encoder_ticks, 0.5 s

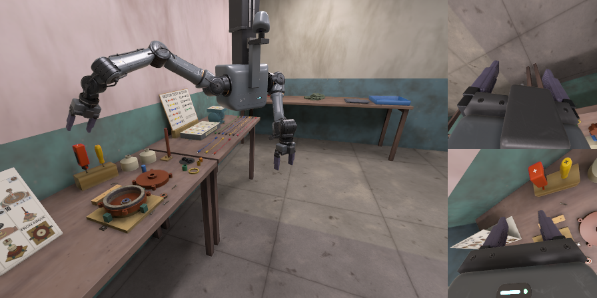R joints 9 124 -58 64 -61 18 41, 73 -928 1139, -29 -46 -84, -33 87 -36, 64. L joints 26 -13 -43 85 22 -114 23, 458 -75 875, 0 0 -100, 0 -100 0, 94. Torso joints 413. Base. Camera 1129 -847 1374, -79 48 -38, 53 85 -3
2149,3464,1384,2775,1355,2249,2514,64,2343,1903,1561,3017,2297,749,2314,94,413,0,0,2048

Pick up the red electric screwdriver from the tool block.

2270,3426,1317,2693,1337,2293,2628,64,2343,1904,1561,3017,2297,749,2315,94,413,0,0,2048
